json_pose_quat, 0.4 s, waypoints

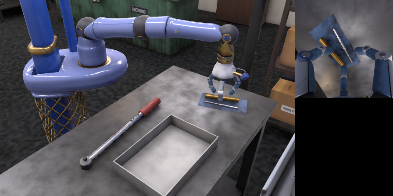R 612 -373 858, 4 -3 -100, -100 -9 -4, 61, tips 0 -38 141, 33 19 140, -33 19 140. Camera 256 -1246 1467, 5 82 -57, 100 -8 -3
{"arm": {"position": [0.612, -0.373, 0.858], "rotation": [0.001, -0.737, 0.675, -0.025], "gripper": 0.061, "thumb": [0.000, -0.038, 0.141], "index": [0.033, 0.019, 0.140], "middle": [-0.033, 0.019, 0.140]}}

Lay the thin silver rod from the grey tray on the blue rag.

{"arm": {"position": [0.573, -0.347, 0.926], "rotation": [0.003, -0.737, 0.675, -0.021], "thumb": [0.000, -0.039, 0.140], "index": [0.034, 0.019, 0.140]}}
